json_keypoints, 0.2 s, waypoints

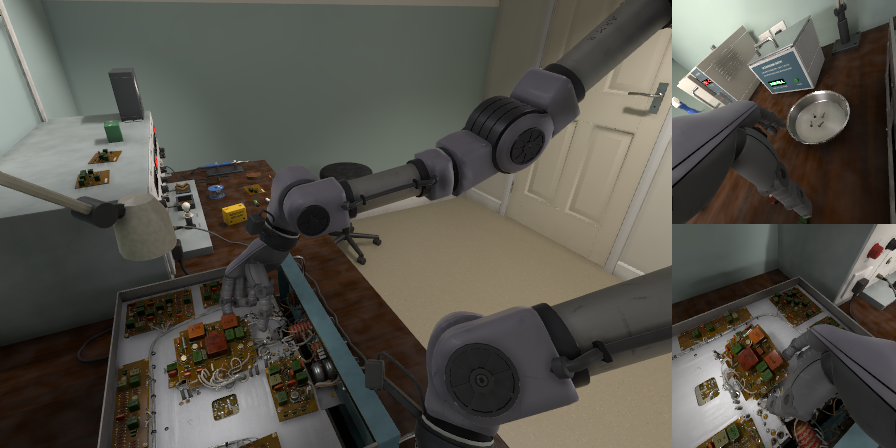R 682 -349 144, 17 51 -84, 56 -75 -34, 29, tips 15 17 124, 23 76 126, 5 44 74, -11 40 66, -27 38 59. L 625 14 113, 3 -2 -100, -71 -71 -1, 96, tips 15 12 123, 26 -105 124, 5 -106 125, -16 -106 122, -40 -102 103. Base. Camera 732 114 561, -36 -80 -48, -91 41 -1
{"right": {"points": [660.9, -409.9, 245.5, 667.9, -330.7, 152.3, 695.3, -367.4, 135.9], "thumb": [15.1, 16.5, 124.1], "index": [23.1, 76.5, 125.7], "middle": [5.0, 43.7, 74.1], "ring": [-11.3, 39.8, 66.2], "little": [-27.0, 37.6, 59.2]}, "left": {"points": [621.1, 16.3, 233.4, 583.9, -26.7, 112.9, 666.0, 55.2, 114.1], "thumb": [15.0, 12.0, 123.1], "index": [25.9, -105.4, 124.4], "middle": [5.0, -106.2, 125.3], "ring": [-16.1, -106.4, 121.7], "little": [-39.7, -102.0, 103.2]}, "base": [0.0, 0.0, 0.000]}

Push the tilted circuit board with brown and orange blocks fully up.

{"right": {"points": [660.9, -399.0, 265.4, 667.9, -319.6, 172.4, 695.4, -356.4, 155.9], "thumb": [15.3, 16.5, 124.1], "index": [22.8, 75.9, 125.7], "middle": [5.0, 43.7, 74.2], "ring": [-11.5, 39.8, 65.5], "little": [-27.5, 38.0, 58.7]}, "left": {"points": [621.2, 16.4, 233.5, 584.0, -26.6, 112.9, 666.1, 55.3, 114.2]}}
